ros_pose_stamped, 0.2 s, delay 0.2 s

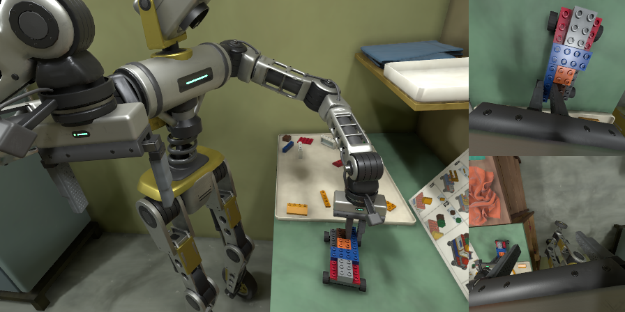R 288 -340 400, 0 0 -100, -81 -59 0, 110. L 498 86 57, 1 0 -100, -94 -33 -1, 14. Base. Camera 587 -455 609, -56 66 -51, 80 60 -10
right_pose: {position: {x: 0.2882, y: -0.3401, z: 0.3998}, orientation: {x: 0.890, y: -0.455, z: 0.001, w: 0.001}}
right_gripper: {position: 0.1100}
left_pose: {position: {x: 0.4976, y: 0.0855, z: 0.0571}, orientation: {x: -0.816, y: 0.578, z: -0.005, w: 0.001}}
left_gripper: {position: 0.0141}
base: {forward: 0.0000, left: 0.0000, turn_left: 0.000}

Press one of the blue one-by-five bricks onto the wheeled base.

right_pose: {position: {x: 0.2894, y: -0.3399, z: 0.4002}, orientation: {x: 0.890, y: -0.455, z: 0.000, w: 0.002}}
left_pose: {position: {x: 0.4974, y: 0.0886, z: 0.0561}, orientation: {x: -0.816, y: 0.579, z: -0.001, w: 0.002}}
left_gripper: {position: 0.0002}
